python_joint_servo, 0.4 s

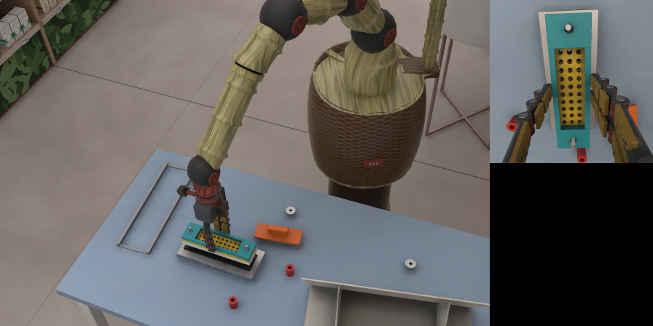R joints 47 36 32 72 0 40 -113, 476 -480 93, -1 0 -100, -91 41 1, 55. Torso joints 409. Base. Camera 1523 -297 1489, -69 -5 -72, 1 100 -8
arm.servo_j([0.822, 0.629, 0.563, 1.257, -0.002, 0.693, -1.968])
arm.gripper.move(0.055)
torso.move(0.409)
base.move(0.000, 0.000, 0.000)

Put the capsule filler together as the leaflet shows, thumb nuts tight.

arm.servo_j([0.822, 0.632, 0.563, 1.255, -0.002, 0.694, -1.963])
arm.gripper.move(0.068)
